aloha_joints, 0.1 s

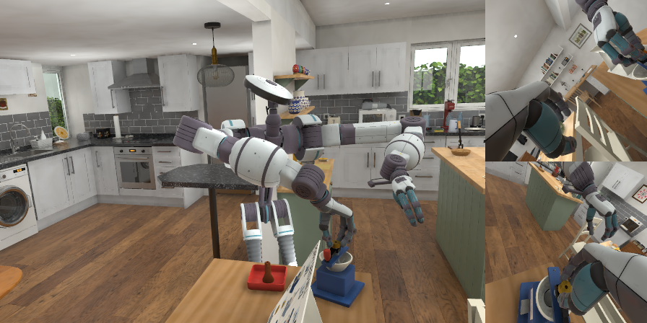R joints 130 27 -118 88 -41 48 120, 723 25 180, 0 -2 -100, -13 99 -2, 22, tips 21 36 153, 34 79 154, 8 78 154. L joints 125 73 -113 123 16 -37 62, 744 298 229, 57 7 -82, -75 44 -49, 45, tips 22 -25 153, 34 -91 154, 9 -91 155. Torso joints 482. Base. Camera 1728 -460 691, -96 18 -20, 19 98 -5
[2.182, 1.272, -1.977, 2.147, 0.288, -0.638, 1.080, 0.38, 0.022, -0.025, 0.153, 0.034, -0.091, 0.154, 0.009, -0.091, 0.155, 2.261, 0.474, -2.065, 1.533, -0.711, 0.845, 2.087, 0.18, 0.021, 0.036, 0.153, 0.034, 0.079, 0.154, 0.008, 0.078, 0.154, 0.482, 0.000, 0.000, 0.000]

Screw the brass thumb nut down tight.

[2.181, 1.271, -1.978, 2.145, 0.289, -0.638, 1.079, 0.38, 0.022, -0.025, 0.153, 0.034, -0.091, 0.154, 0.009, -0.091, 0.155, 2.309, 0.496, -2.124, 1.609, -0.743, 0.692, 2.253, 0.06, 0.022, 0.054, 0.148, 0.032, 0.072, 0.152, 0.008, 0.071, 0.151, 0.482, 0.000, 0.000, 0.000]
